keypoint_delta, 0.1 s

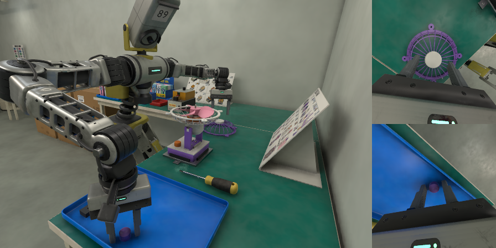R -119 356 311, 1 100 1, -93 1 -36, 39. L 194 273 996, 0 97 -26, -100 0 1, 70. Base. Camera 375, 1 33 94, 100 -3 0

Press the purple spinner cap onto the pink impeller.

R500500500463500486536500514 B500500500
